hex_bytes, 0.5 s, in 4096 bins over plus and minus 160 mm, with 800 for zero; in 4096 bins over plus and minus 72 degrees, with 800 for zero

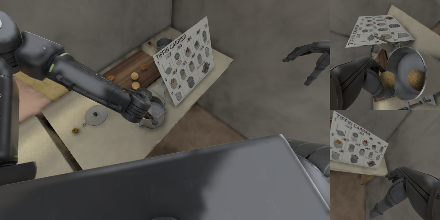R 411 280 283, 0 100 0, -17 0 98, 81, tips 13 -11 103, 18 89 104, 3 90 105, -11 90 102, -24 88 86. L -100 471 278, -37 91 16, -39 0 -92, 27, tips 13 -12 105, 13 -65 106, 5 -37 57, -8 -35 51, -18 -34 46. Base. Camera 616, 0 89 46, 100 0 0

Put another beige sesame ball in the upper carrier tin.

8008008008008008000008008008008008008008008008008008008008008008008CD7FF9D4800800800DC7800800800800800800800800800800800800800800800800800800
